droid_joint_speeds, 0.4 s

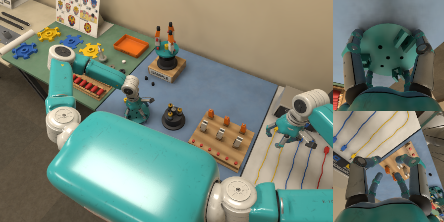R joints 79 95 -68 120 105 -88 -46, 370 -385 224, 0 1 -100, 0 100 1, 46, tips 0 -30 123, 29 0 123, 0 29 123, -29 0 123. L joints 78 63 -98 120 -102 63 -37, 370 248 15, -1 0 -100, -38 -93 0, 126, tips 0 69 124, 71 0 123, 0 -70 124, -69 0 124. Torso joints 435. Base. Camera -127 -173 932, 51 25 -82, 42 -91 -2

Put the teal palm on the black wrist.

[0.01, 0.00, 0.00, -0.01, 0.01, -0.01, 0.00, 0.63, 0.000, 0.000, 0.000, 0.000, 0.000, 0.000, 0.000, 0.000, 0.000, 0.000, 0.000, 0.000, 0.42, -0.14, 0.18, -0.08, 0.50, 0.26, -0.48, 0.12, 0.000, 0.000, 0.000, 0.000, 0.000, 0.000, 0.000, 0.000, 0.000, 0.000, 0.000, 0.000, -0.005, 0.000, 0.000, 0.000]
